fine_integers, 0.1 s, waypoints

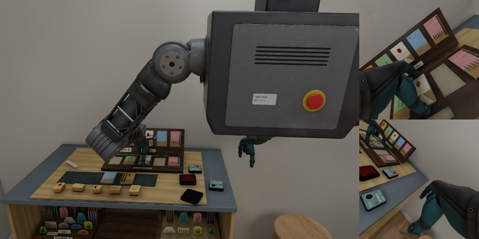R 394 -60 123, -1 0 -100, 94 34 -1, 53, tips 15 0 124, 15 93 125, 6 44 74, -10 40 66. L 527 418 40, 1 0 -100, -100 -1 -1, 80, tips 15 -1 125, 23 -96 126, 7 -96 126, -10 -42 56. Base. Camera -620 209 652, 95 3 -33, 4 -100 2
39352,-6019,12270,-18037,-25575,61,5322,1517,20,12449,1521,9328,12535,633,4357,7448,-1000,4049,6638,52664,41784,4000,-22297,22058,-155,8034,1504,-78,12483,2327,-9591,12601,668,-9633,12588,-994,-4216,5613,0,0,0

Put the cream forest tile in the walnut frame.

39372,-6007,12275,-18040,-25578,56,5332,1508,-8,12446,1516,9334,12531,633,4437,7433,-999,4058,6638,52674,41884,3700,-22265,21980,4,6624,1404,-878,12483,2427,-9091,12601,568,-9333,12488,-992,-4219,5605,0,2,-1
